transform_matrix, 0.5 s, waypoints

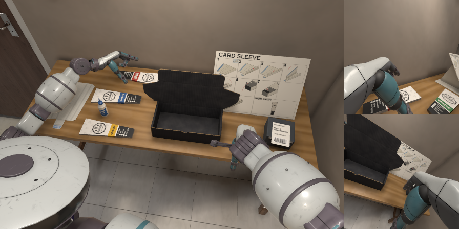R 593 -356 206, 0 0 -100, 100 0 0, 83, tips 21 -14 152, 22 125 154, 9 54 93. L 894 281 126, 22 -71 -67, -95 0 -31, 83, tips 21 14 152, 22 -125 154, 8 -54 93. Base. Camera 73 -337 1082, 53 25 -81, 39 -92 -3
right matrix: 0.001 1.000 0.000 0.593 1.000 -0.001 -0.002 -0.356 -0.002 0.000 -1.000 0.206; gripper: 0.083; thumb: 0.021 -0.014 0.152; index: 0.022 0.125 0.154; middle: 0.009 0.054 0.093
left matrix: -0.220 -0.950 0.222 0.894 -0.702 -0.004 -0.712 0.281 0.677 -0.312 -0.666 0.126; gripper: 0.083; thumb: 0.021 0.014 0.152; index: 0.022 -0.125 0.154; middle: 0.008 -0.054 0.093
base: 0.000 0.000 0.000

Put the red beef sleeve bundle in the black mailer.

right matrix: 0.000 1.000 0.000 0.593 1.000 0.000 0.001 -0.356 0.001 0.000 -1.000 0.206; index: 0.022 0.130 0.153; middle: 0.008 0.055 0.093
left matrix: 0.110 -0.983 0.145 0.964 -0.583 -0.182 -0.792 0.273 0.805 0.002 -0.594 0.053; thumb: 0.021 0.013 0.152; index: 0.022 -0.130 0.153
